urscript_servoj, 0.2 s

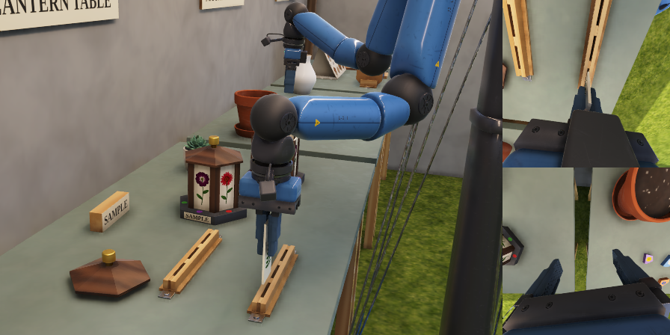R joints 40 11 103 0 -110 135, 408 -489 215, 5 -4 -100, 9 -99 5, 94. L joints 44 6 91 0 -96 -142, 362 490 107, 0 0 -100, -99 14 0, 7. Torso joints 845. Base. Camera 279 1402 538, 12 -94 -30, -99 -14 4
servoj([0.6965, 0.1983, 1.7986, 0.0009, -1.9285, 2.3528]) # right
rq_move(0) # right
servoj([0.7713, 0.1021, 1.5798, -0.0004, -1.6840, -2.4794]) # left
rq_move(235) # left
set_torso([0.845])
set_base([0.000, 0.000, 0.0000])

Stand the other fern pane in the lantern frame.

servoj([0.6971, 0.1988, 1.7976, 0.0013, -1.9282, 2.3523]) # right
servoj([0.7414, 0.0782, 1.7054, -0.0006, -1.7857, -2.4408]) # left
rq_move(254) # left
set_base([0.000, 0.000, 0.0001])
